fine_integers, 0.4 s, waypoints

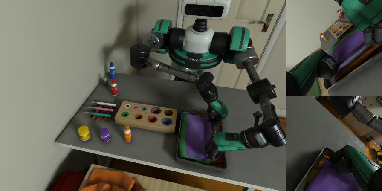R 460 135 38, 1 -15 -99, -8 99 -15, 0, tips 16 45 122, 22 57 125, 4 55 124, -13 51 121, -28 53 109. L 637 148 38, 0 -14 -99, 2 99 -14, 0, tips 15 -42 123, 21 -55 126, 4 -54 125, -13 -49 122, -28 -51 109. Base. Camera 1112 10 630, -75 -24 -61, -31 95 1
45979,13531,3774,-1195,31220,-2346,0,1560,4471,12214,2163,5735,12531,357,5469,12432,-1261,5114,12137,-2798,5350,10948,63698,14789,3805,317,31290,-2211,0,1547,-4233,12308,2094,-5469,12572,406,-5442,12452,-1267,-4908,12153,-2802,-5093,10905,0,0,0

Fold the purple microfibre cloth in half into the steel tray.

45870,13668,3806,-1220,31281,-1818,0,1723,5695,11703,2052,4625,12119,457,5069,12332,-1260,5183,12131,-2788,5386,10949,63687,14962,3766,-28,31370,-1681,0,1714,-5787,11654,2024,-4290,12120,466,-5088,12297,-1267,-4976,12152,-2792,-5126,10905,17,1,0
